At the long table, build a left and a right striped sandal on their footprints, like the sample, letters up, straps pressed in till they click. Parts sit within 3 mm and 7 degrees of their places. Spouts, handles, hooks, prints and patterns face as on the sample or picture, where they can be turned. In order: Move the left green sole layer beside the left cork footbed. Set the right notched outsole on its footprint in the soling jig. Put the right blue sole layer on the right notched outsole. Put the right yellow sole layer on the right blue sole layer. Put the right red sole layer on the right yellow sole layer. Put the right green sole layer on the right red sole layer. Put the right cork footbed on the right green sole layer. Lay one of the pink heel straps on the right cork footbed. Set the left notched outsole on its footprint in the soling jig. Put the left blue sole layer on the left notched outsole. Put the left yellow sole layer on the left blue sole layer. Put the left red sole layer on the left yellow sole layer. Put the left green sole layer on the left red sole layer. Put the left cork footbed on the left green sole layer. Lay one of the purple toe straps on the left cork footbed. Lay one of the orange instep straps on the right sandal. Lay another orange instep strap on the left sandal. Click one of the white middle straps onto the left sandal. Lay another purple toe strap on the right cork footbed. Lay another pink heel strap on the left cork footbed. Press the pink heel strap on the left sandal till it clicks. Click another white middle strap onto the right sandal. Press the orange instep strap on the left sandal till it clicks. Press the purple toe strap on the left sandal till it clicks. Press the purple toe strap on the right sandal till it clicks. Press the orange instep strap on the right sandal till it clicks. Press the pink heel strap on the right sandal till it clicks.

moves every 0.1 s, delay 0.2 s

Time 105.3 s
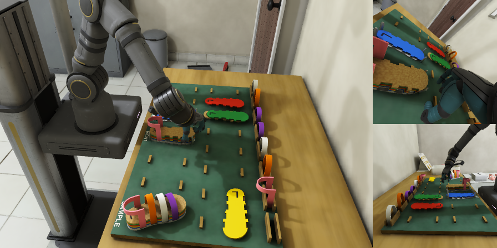C538 R510649421505600501572496570031t513509591i513570592m505537562e448558445

R533500428501534496500
R533500428502533495500
R533500428502533495500
R533500428502534495500
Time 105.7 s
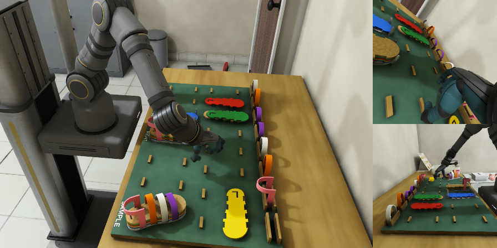C538 R519649401508600500589493544031t513509591i513570592m505537562e454562441

R532502431502532495500
R530503437503530496500
R525506449502525496500
R518508463502518497500
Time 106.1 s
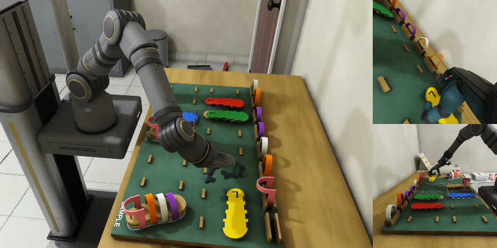C538 R529649379512599499599488511031t513509591i513570592m505537562e462569434

R511508478501511498500
hold
R503503496500503499500e504504501
hold
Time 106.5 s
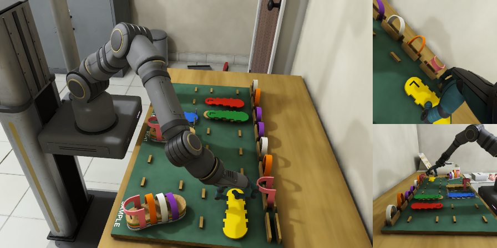C538 R534651368515599499599485492031t513509591i513570592m505537562e466575429

hold
hold
hold
R500503500
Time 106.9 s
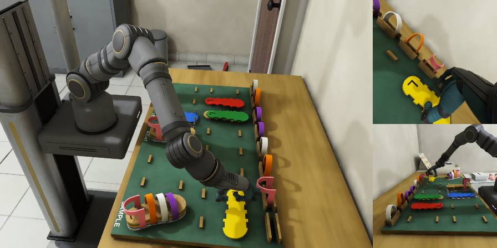C538 R535652367515599499598485490031t513509591i513570592m505537562e467576429

R500508500
R500514500500499500500
R501517500
R501516500
R500512500
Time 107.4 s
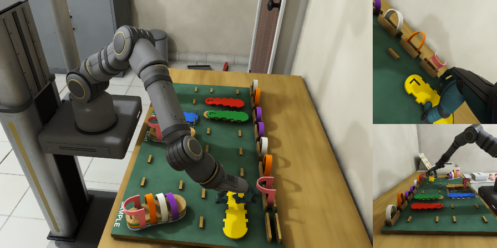C538 R535655367515599499598485490031t513509591i513570592m505537562e468577429

R500508500
hold
hold
hold
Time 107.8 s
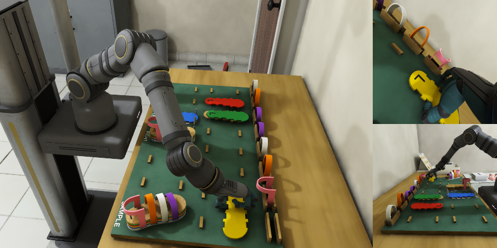C538 R535658367515599499598485491031t513509591i513570592m505537562e468579427

hold
Rt500505500i501495500
Rt501510500i502489500
Rt501510500i501489500
Rt501510500i501490500
Rt500499499i500499499
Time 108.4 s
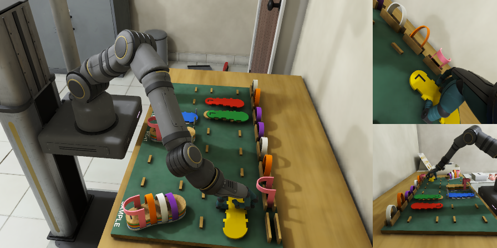C538 R535659367515599499598484491025t513514591i514565592m505537562e469579427

Rt499500498i500497498m500500498
R500500500m500500497
R500496500t500504499i501496499
R500491500m500500497
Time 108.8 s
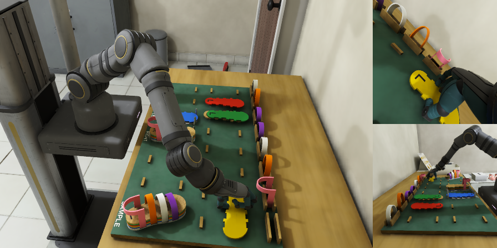C538 R535658367516599499598484491022t514515591i514562592m505537562e469579427

R500484501
R498478505499498500500m500500497
R495473511499495501500
R490472520498491501500
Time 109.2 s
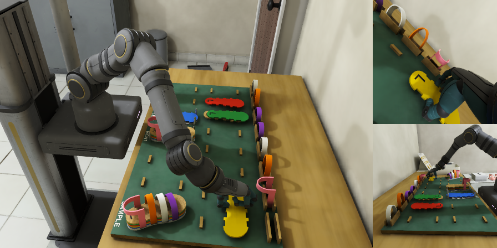C538 R535656367516599499598484491021t513515591i514562592m505537558e468578428

R485475532498485502500
R479481545498479503500
R475488555497474504500
R471494563497471504500
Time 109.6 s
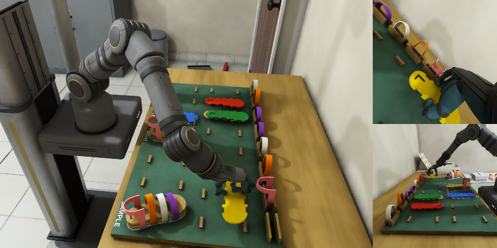C538 R532648372515599498599485499021t513515591i514562592m505537556e464572431

R469498568497469504500
R468499570498467505500m500501499
R467500571498466505500
R467500571498466505500
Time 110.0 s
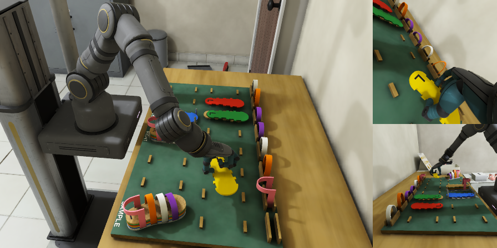C538 R524646390512599498596489527021t513515591i514562592m505537556e457564438

R467500571499466505500
R467500572499466505500
R467500572499466505500
R467500571499466505500
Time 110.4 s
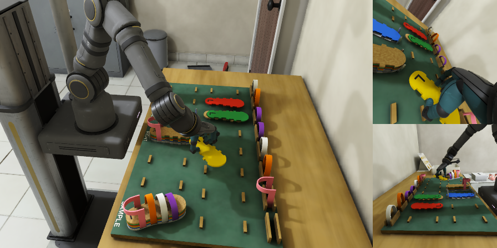C538 R514645412508600499581495559022t513515591i514562592m505538555e448558444

R467500571500466505500
R467500571500466505500
R467501571501466505500
R468503567501468504500
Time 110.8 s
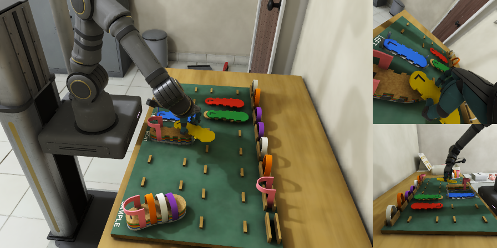C538 R504645434503600499556499583022t513515591i514562592m505538555e439555448

R471505562501470504500
R476509549501476503500
R484511534501483503500
R490511520501490502500
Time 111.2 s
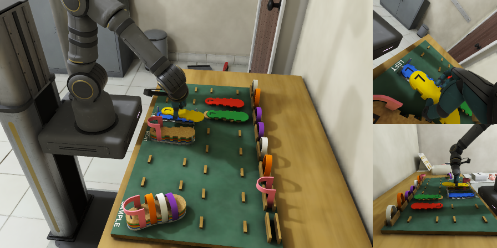C538 R494646455499600500524500597022t513515591i514562592m505538555e432553451

hold
hold
hold
hold
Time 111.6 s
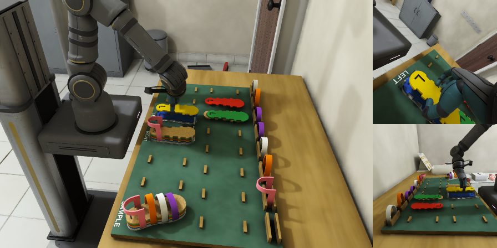C538 R489649463496600500509500600022t513515591i514562592m505538555e433553452

hold
R501501500503500499500
R501503500505499498500
R500506500
R500509500
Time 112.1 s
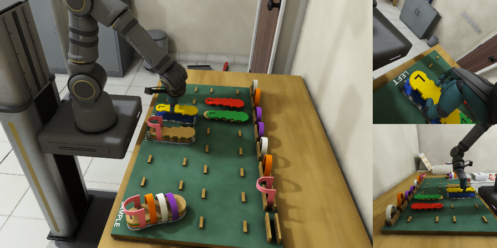C538 R489650464496600501509499600022t513515591i514562592m505538555e434553452

R500513500
R500516499
R500516499
R500512499
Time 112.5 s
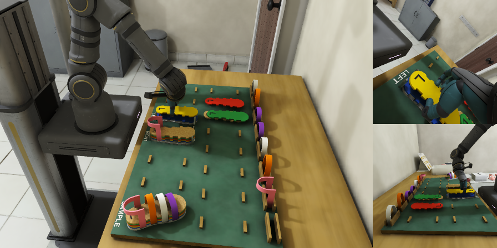C538 R489653464498600505508495600022t513515591i514562592m505538555e437554452

R500507500
hold
hold
hold
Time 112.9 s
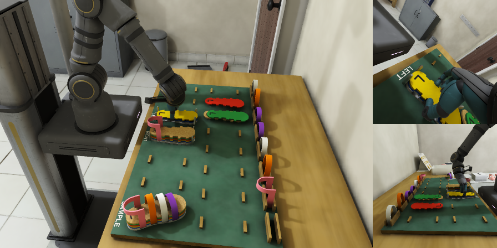C538 R489656464498600505508495600022t514515591i514562592m505538555e440555452

Rt501502500i500497499
Rt500501500i500499500
Rt500499500i500501500
Rt499498500i500502500
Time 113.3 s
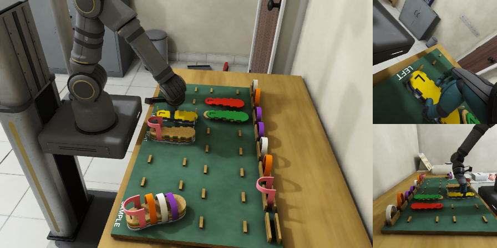C538 R489657464498600505508495600022t514515591i514562592m505538555e440555452

Rt499497500i500503500
Ri500503500
Rt498496500i499506500m500499503
Rt499497500m500500505
Rm500500505
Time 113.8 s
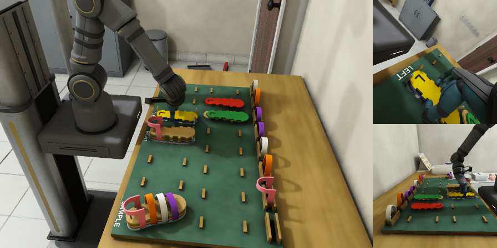C538 R489657464498600505508495600026t513512591i514565592m505538555e440555452

Rt501499500m500500504
hold
R500497499
R501493500m500500501
R503486501
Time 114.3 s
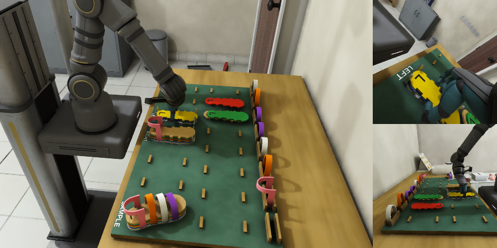C538 R489657464498600505508495600031t512510591i513569592m505537561e440555452

R507481503
R516479508
R528480514499500500500
R541485522
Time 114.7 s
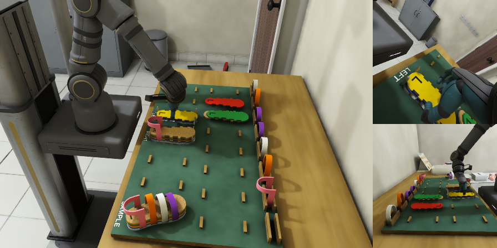C538 R490653465498600505508495600031t513509591i513570592m505537562e438554452

R551490528499500499500e529508512
R557495532499501499500
R561498534498501499500
R563500535
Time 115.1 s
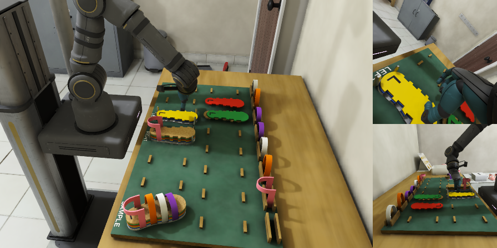C538 R500648470498600504508497600031t513509591i513570592m505537562e441555454

R562501534498500498500
R557504532
R550506527499500498500
R537509520
